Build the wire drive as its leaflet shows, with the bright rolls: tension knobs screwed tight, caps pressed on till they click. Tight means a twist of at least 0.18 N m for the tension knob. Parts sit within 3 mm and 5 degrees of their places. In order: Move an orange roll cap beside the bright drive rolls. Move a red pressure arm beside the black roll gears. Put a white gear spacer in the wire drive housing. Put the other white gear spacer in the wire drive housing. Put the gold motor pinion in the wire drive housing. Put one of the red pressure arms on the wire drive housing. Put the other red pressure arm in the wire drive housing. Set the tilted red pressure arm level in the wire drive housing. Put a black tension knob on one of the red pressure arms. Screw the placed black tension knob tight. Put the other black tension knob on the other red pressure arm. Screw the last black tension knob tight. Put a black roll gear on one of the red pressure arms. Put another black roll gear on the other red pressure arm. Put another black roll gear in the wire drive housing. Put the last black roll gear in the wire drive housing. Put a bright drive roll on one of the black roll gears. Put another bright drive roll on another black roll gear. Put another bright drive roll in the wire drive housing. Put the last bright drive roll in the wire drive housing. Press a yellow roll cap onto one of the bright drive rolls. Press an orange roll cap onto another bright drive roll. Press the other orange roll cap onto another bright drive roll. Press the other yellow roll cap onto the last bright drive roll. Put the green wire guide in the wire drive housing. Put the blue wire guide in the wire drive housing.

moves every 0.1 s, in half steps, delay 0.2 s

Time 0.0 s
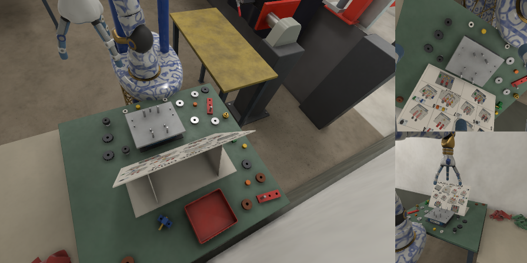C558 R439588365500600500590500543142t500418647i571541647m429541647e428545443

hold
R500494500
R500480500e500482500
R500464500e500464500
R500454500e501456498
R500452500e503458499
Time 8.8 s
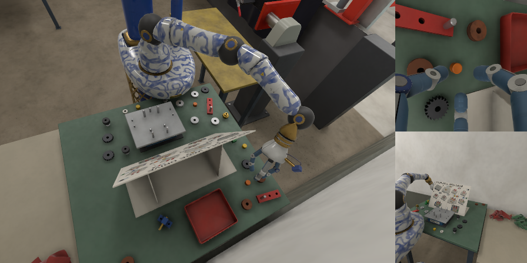C558 R574665307471585456404474512036t500473647i523513647m477513647e540600397

R488538481
R489536482
R492528486
R494520490
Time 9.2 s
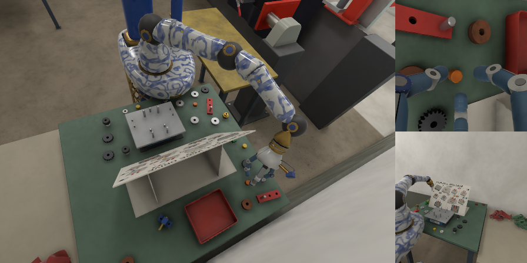C558 R571673303471585456404473512037t500473647i523513647m477513647e539605394

R495512493
hold
hold
hold
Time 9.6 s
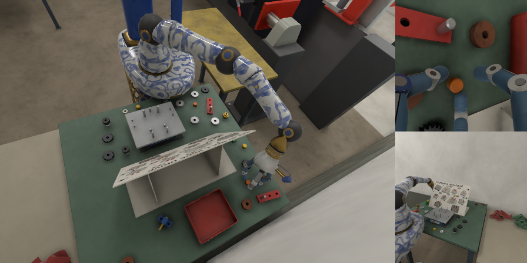C558 R570677302471585456404473512037t500473647i523513647m477513647e538607392

Rt500503500i498499500m503499500
Rt500509500i493496500m507496500
Rt500505500i496498500m503498500
Rt500505498i494497498m506496498
Rt500502500i498499500m502499500
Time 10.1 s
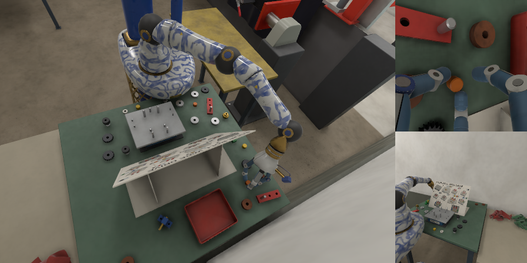C558 R570677302471585456404474512028t500479647i519511647m481511647e538607392

Rt500504500i496498500m504498500
hold
Ri498499500m501499500
Rt500503499i496498498m505497498
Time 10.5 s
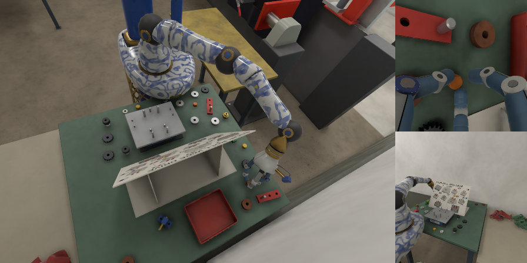C558 R570677302471585456404474512019t500483646i516509646m484509646e538607392

Rt500505498i494496497m507496497
Rt500505498
Rt500503499i497498499m504498498
Rt500501500m501499499
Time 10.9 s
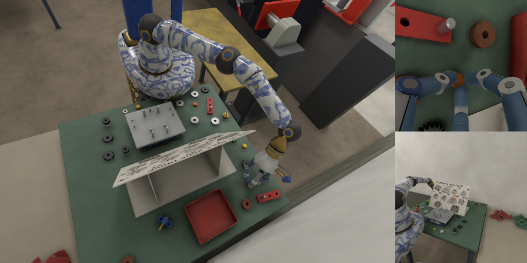C558 R570677302471585456404474512008t500487645i510505644m490506645e538607392

Ri501501501m499500501
Rt500497502i504502503m496502503
R500498500t500500501i500501501m499500501
R500490500t500497502i502502502m498501502
R498478503t500498501
R494466518500496500500i502501501e518466541
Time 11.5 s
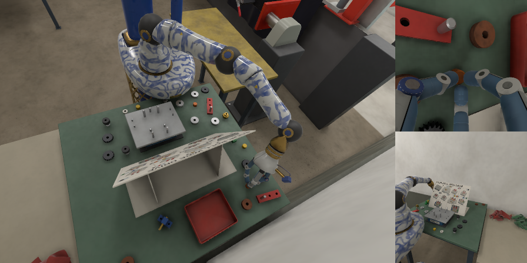C558 R570676302471585456404474512010t500487646i511506646m489506646e538607392

R492462530500494500500
R496474523500496500500
hold
hold
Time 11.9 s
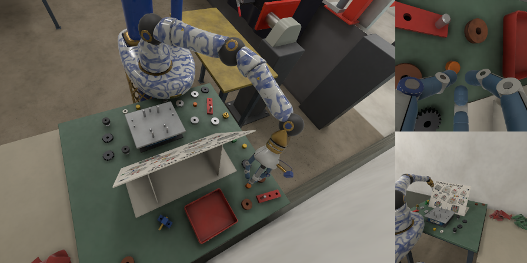C558 R569670305473585455404474509013t500485647i512507647m488507647e541600399

hold
hold
R502506485493498505500t500496500i504502500m496502500
R505510471486496508500t500490500i509505500m491505500
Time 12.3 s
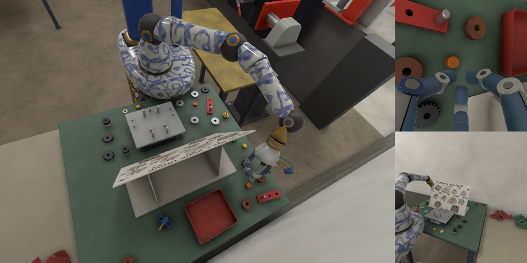C558 R569669306473585455404474509013t500485647i513508647m488507647e541599401

R504508477490496506500t500489500i510505500m490506500
R501504491i507504500
R499510497
R500520493
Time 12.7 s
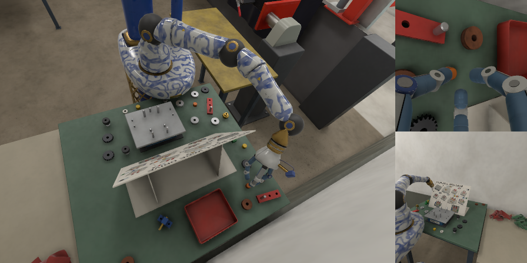C558 R570671302470581449405470509029t500477647i519511647m481511647e541603399

R499524490
R499522490
R500518493
R499516495
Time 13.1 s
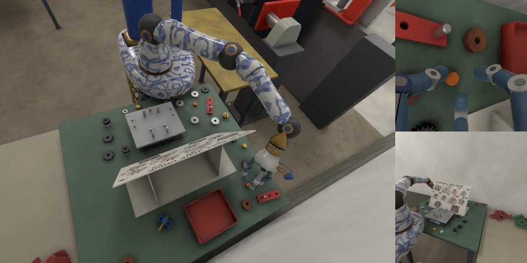C558 R569674300470581449405470509036t500473647i523513647m477513647e541606397

R500510496
R499504497
R498502499
hold
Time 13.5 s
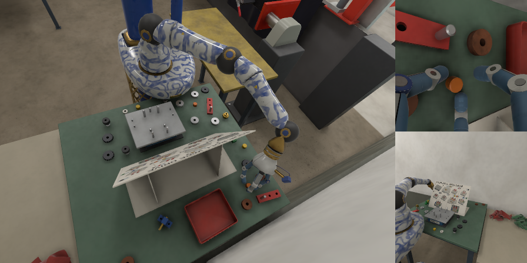C558 R569678299470581449405471509037t500473647i523513647m477513647e540609395

hold
Rt500506500i495497500m506497500
Rt500512500i490494500m510494500
Rt500504499i496497498m505497498
Rt500506497i491495496m509495496
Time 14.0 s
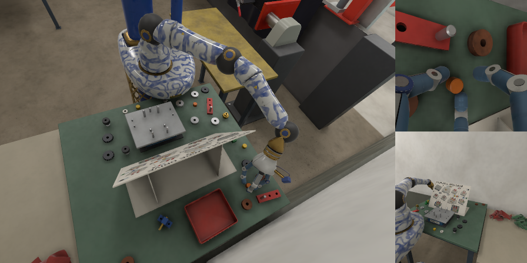C558 R569678299471581449405471509031t500477647i521512647m480512647e540609395

Rt500505497i493496497m508495496
Rt500506498m506496498
Rm503495498
Rm502494498
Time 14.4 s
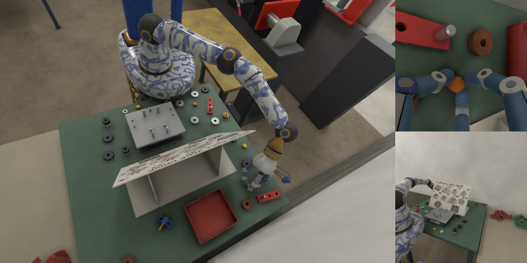C558 R569678299471581449405471509016t500482646i511506644m487510646e540609395

Rm502493498
hold
hold
R500488500
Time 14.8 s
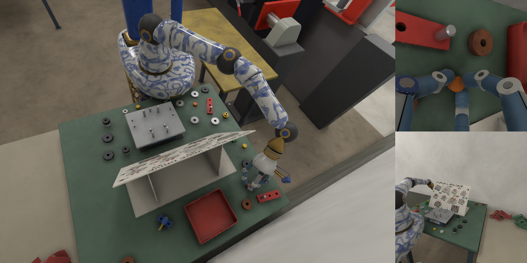C558 R569678299471581449405471509015t500482646i509505644m486510646e540609395

R500474500
R498458503
R493448512
R485452538
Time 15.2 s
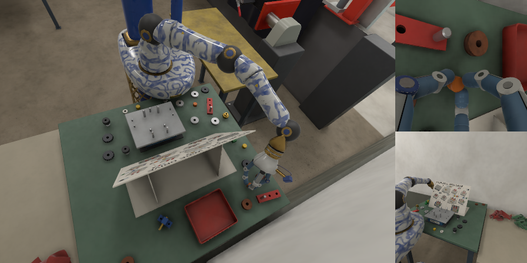C558 R569673299471581449405471508015t500482646i509505644m486509646e540606396

R478464566502500501500
R472476595502498501500
R473486614504496500500
R476492625506494501500e503442622
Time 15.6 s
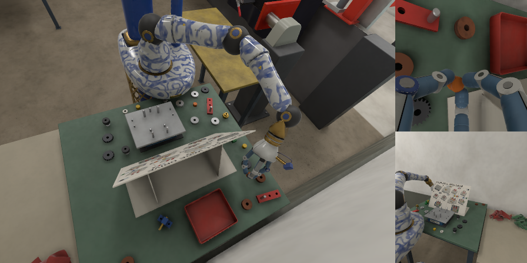C558 R566665309471581449405471508015t500482646i509505644m486509646e543596407

R478496626508490502500
R474498624511482502500
R465500621515474502500
R453500609520462502500t500506498m503493498
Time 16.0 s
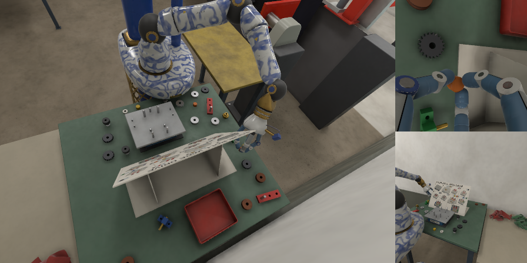C558 R561663335476583450404471500015t500482646i509505644m485509646e544582432

R446500593522448501500
R441502570522438501500
R441502546521434500500
R446502529516432496500
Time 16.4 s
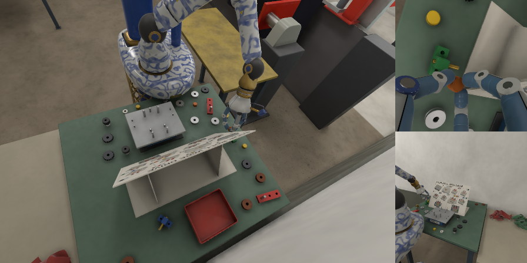C558 R551663356491589455410473465015t500482646i509505644m484509647e532561445

R454502519511432493500
R466500510507442492500
R476498505502454492500
R481500501501460494500
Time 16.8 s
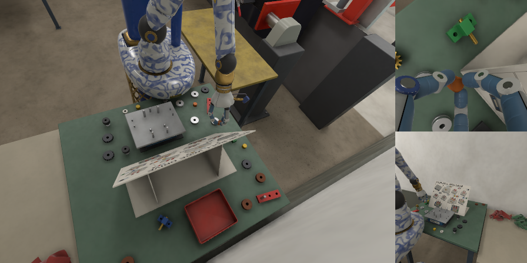C558 R540663363516593466441481421015t500483646i509505644m484509647e505538424

R479500500500462496500
R480502498499462495500
R482506499498464492500
R482506499496464491500
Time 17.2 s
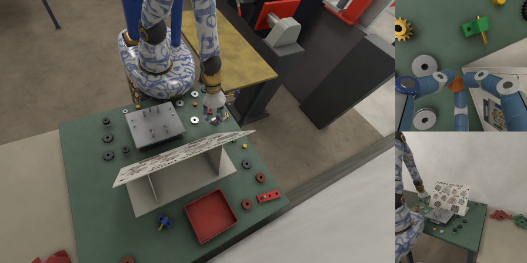C558 R536664364528592472466483408015t500483646i509505644m484509647e489535410

R479510500494456490500e418516427
R474518501492446486500e402530413
R476524498491446483500e397542410
R480524498489454482500e409548422
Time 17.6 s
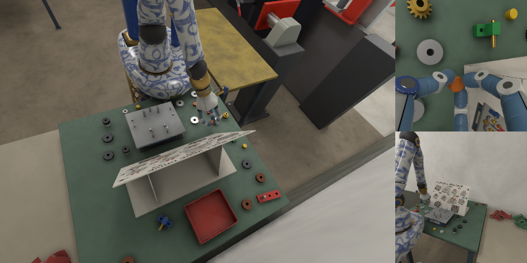C558 R532666364544588479496479402015t500483646i509505644m484509647e472537395

R487524499491466488500e434544438
R491524499493480492500e463536456
R496526500499490495500
R499530502
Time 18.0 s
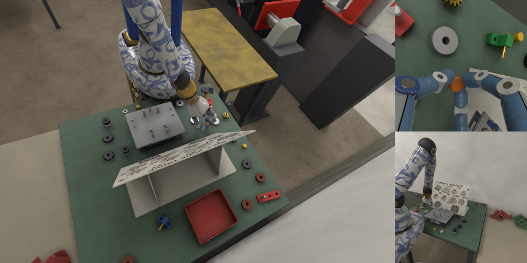C558 R530669364556582486518471406015t500483646i509505644m484509647e460544384

R500528500
R500524500
R499516497
R500510500t500504498m505494497
